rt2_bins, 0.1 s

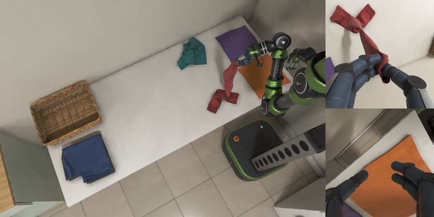R 394 -246 102, 0 0 -100, -86 51 0, 39, tips 0 -28 145, 12 27 147, -12 27 147. L 415 253 436, 19 38 -90, 14 90 41, 0, tips 0 6 144, 12 -6 146, -12 -5 147. Base. Camera -62 893 1560, 34 -12 -93, -41 -91 -3

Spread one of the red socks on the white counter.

0 128 128 128 128 128 128 176 128 128 128 128 128 128 128 128 128 128 128 133 129 128 129 255 128 128 128 128 128 128 128 128 128 128 128 128
